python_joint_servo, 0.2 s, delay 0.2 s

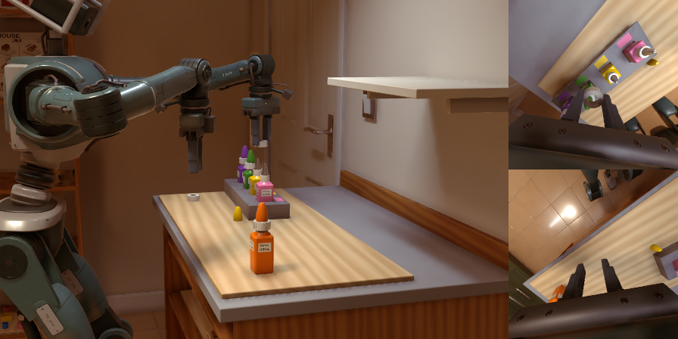R joints 90 65 -76 122 -83 101 -110, 372 -264 1050, 0 1 -100, 21 98 1, 31. L joints 90 21 -76 69 -96 103 -1, 560 116 1053, 1 0 -100, -75 -67 0, 32. Torso joints 416. Base. Camera 358 -1782 1320, 9 98 -18, 100 -10 0
right.servo_j([1.569, 1.138, -1.331, 2.133, -1.443, 1.766, -1.917])
right.gripper.move(0.031)
left.servo_j([1.565, 0.358, -1.318, 1.203, -1.669, 1.796, -0.011])
left.gripper.move(0.032)
torso.move(0.416)
base.move(0.000, 0.000, 0.000)

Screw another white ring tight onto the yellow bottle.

left.servo_j([1.555, 0.299, -1.313, 1.223, -1.673, 1.790, 0.364])
left.gripper.move(0.027)
